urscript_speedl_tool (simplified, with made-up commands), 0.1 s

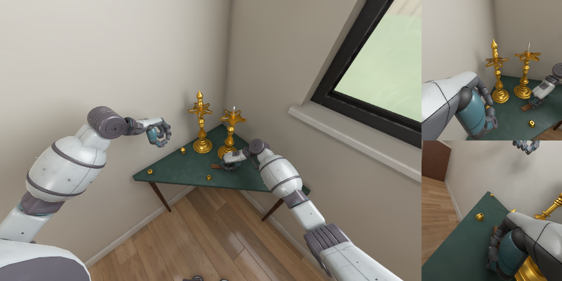R 102 794 481, -15 99 -1, -97 -15 18, 0, tips 24 47 133, 27 67 135, 9 55 92. L -198 503 446, 37 93 -7, -19 1 -98, 0, tips 24 -46 133, 27 -71 135, 9 -55 93. Base. Head 6 48. Camera 804, 0 74 67, 100 0 0

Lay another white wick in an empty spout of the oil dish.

right: speedl(in_tool([0.035, -0.032, -0.140, 0.03, 0.05, 0.32]), a=5)
right: rq_move(255)
right: set_thumb([0.001, 0.014, -0.010])
right: set_index([0.001, -0.020, -0.009])
right: set_middle([0.000, 0.000, 0.000])
left: speedl(in_tool([0.000, 0.000, 0.000, 0.00, 0.00, 0.00]), a=5)
left: rq_move(255)
left: set_thumb([0.000, 0.000, 0.000])
left: set_index([0.000, 0.000, 0.000])
left: set_middle([0.000, 0.000, 0.000])
set_base([0.000, 0.000, 0.00])
set_head([0.00, 0.00])
